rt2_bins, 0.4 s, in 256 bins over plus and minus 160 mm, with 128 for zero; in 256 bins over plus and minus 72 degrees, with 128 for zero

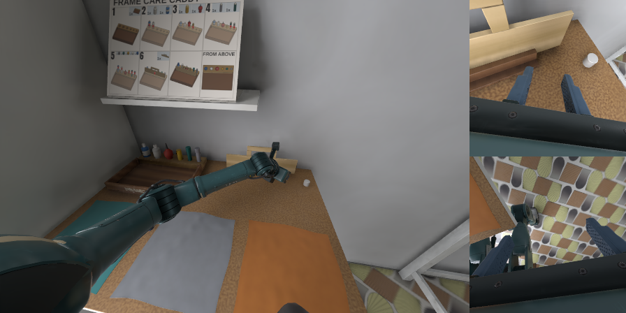R 255 -352 180, 0 1 -100, 0 -100 -1, 110. L 659 1 54, 69 -34 -64, -45 -89 -1, 44. Base. Head 18 33. Camera 114 27 475, 80 26 -55, 31 -95 0

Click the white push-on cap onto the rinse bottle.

0 128 128 128 128 128 128 0 142 70 121 127 128 121 153 128 128 128 128 128
